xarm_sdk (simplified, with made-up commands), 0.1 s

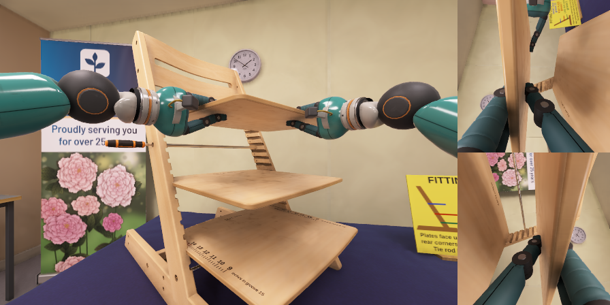R 692 -199 448, 91 41 1, 0 -1 100, 3, tips 0 7 150, 12 26 158, -12 27 158. L 622 -4 446, 63 -77 -2, 0 3 -100, 3, tips 0 -9 149, 12 -29 158, -12 -29 158. Base. Head -3 0. Camera 199 -4 374, 100 -5 0, -5 -100 0
right.set_servo_cartesian([692.5, -199.0, 447.7, 89.6, -0.7, 114.4])
right.set_gripper_position(17)
right.move_thumb(0.0, 7.0, 150.0)
right.move_index(11.5, 26.5, 157.8)
right.move_middle(-11.5, 26.8, 157.8)
left.set_servo_cartesian([621.6, -4.0, 446.4, -91.1, 1.1, -140.7])
left.set_gripper_position(19)
left.move_thumb(0.0, -8.9, 149.3)
left.move_index(11.5, -29.0, 157.9)
left.move_middle(-11.5, -28.6, 157.9)
base.move(0.0, 0.0, 0.0)
head.move(-2.8, 0.0)

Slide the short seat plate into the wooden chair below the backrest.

right.set_servo_cartesian([702.9, -187.6, 448.7, 88.4, -0.6, 115.2])
right.set_gripper_position(0)
right.move_thumb(1.0, 61.0, 101.0)
right.move_index(11.5, -30.4, 135.9)
right.move_middle(-11.5, -26.8, 138.9)
left.set_servo_cartesian([635.2, 7.3, 447.1, -90.4, 1.2, -140.2])
left.set_gripper_position(0)
left.move_thumb(0.0, -59.4, 104.0)
left.move_index(11.5, 25.6, 140.0)
left.move_middle(-11.5, 25.4, 138.9)
base.move(-0.1, -0.1, 0.0)
